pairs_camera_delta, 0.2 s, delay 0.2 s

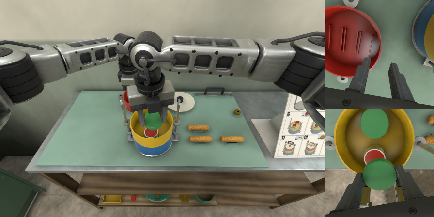R -29 34 429, 1 70 71, 97 -17 16, 53. L -119 -55 600, 0 69 72, 0 72 -69, 32. Base. Head 0 46. Camera 518, 0 -69 -72

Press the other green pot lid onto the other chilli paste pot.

R: position x=-10 y=-5 z=+1 rotation rx=+0.3 ry=-1.1 rz=-0.4 grip=-10 | L: position x=+0 y=+0 z=+0 | base forward=+0 left=+0 turn_left=+0.0
